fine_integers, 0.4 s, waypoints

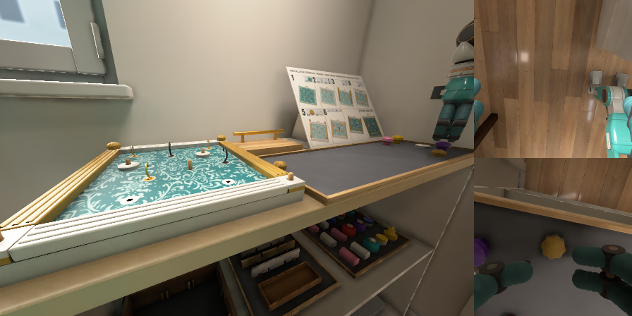R 343 -686 847, -1 0 -100, -27 96 0, 32, tips 0 -25 129, 12 24 131, -12 24 131. L 330 396 954, -2 8 -100, 2 -100 -8, 126, tips 0 75 145, 12 -74 147, -12 -74 147. Base. Head -23 17. Camera 178 -36 924, 88 -37 -30, -39 -92 0
34301,-68633,84708,4247,-31077,-17,3180,0,-2529,12907,1152,2359,13104,-1151,2362,13113,32962,39576,95435,-30658,-368,249,12610,0,7527,14549,1151,-7407,14654,-1152,-7407,14654,0,0,0,-3985,2995

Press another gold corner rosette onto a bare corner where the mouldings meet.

34345,-68582,83997,4217,-31096,-49,3124,0,-2429,12904,1152,2369,13096,-1151,2371,13105,32966,39587,95446,-30655,-368,245,12601,0,7524,14553,1151,-7409,14653,-1151,-7409,14653,-1,13,5,-3962,2998
